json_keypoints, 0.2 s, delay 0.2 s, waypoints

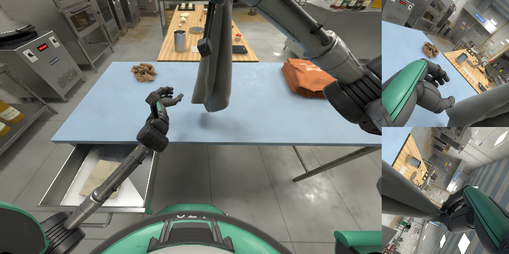R 579 -81 1286, 75 -64 -18, 65 76 2, 0, tips 16 44 122, 21 58 125, 4 55 124, -13 53 122, -28 55 109. L 506 59 1029, 77 -61 -20, -62 -78 0, 34, tips 15 -22 124, 21 -71 125, 4 -72 125, -13 -72 122, -27 -74 109. Base. Head 0 48. Camera 113 0 1334, 61 0 -80, 0 -100 0
{"right": {"points": [489.0, -4.4, 1307.8, 572.7, -88.2, 1285.9, 585.7, -73.0, 1286.4], "thumb": [16.0, 44.3, 121.9], "index": [21.4, 57.5, 124.6], "middle": [4.5, 55.1, 124.0], "ring": [-12.6, 52.6, 121.6], "little": [-27.5, 54.5, 109.4]}, "left": {"points": [413.4, 132.1, 1052.5, 488.8, 37.7, 1029.1, 522.4, 80.1, 1028.9], "thumb": [15.0, -22.5, 124.2], "index": [21.3, -71.3, 125.4], "middle": [4.4, -71.7, 125.1], "ring": [-12.6, -71.6, 121.6], "little": [-27.5, -74.1, 109.1]}, "base": [0.0, 0.0, 0.000], "head": [0.000, 0.838]}

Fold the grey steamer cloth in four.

{"right": {"points": [488.4, -4.6, 1308.0, 572.4, -88.1, 1286.1, 585.2, -72.8, 1286.1], "thumb": [16.9, 52.8, 118.8], "index": [20.4, 50.2, 122.1], "middle": [4.6, 52.8, 123.0], "ring": [-12.6, 52.9, 121.6], "little": [-27.4, 54.9, 109.4]}, "left": {"points": [413.0, 132.0, 1053.3, 488.5, 37.7, 1029.9, 522.0, 80.0, 1029.8], "thumb": [14.9, -22.6, 124.2], "index": [21.3, -71.2, 125.5], "middle": [4.4, -71.6, 125.1], "ring": [-12.6, -71.5, 121.6], "little": [-27.5, -73.9, 109.0]}, "head": [-0.010, 0.832]}
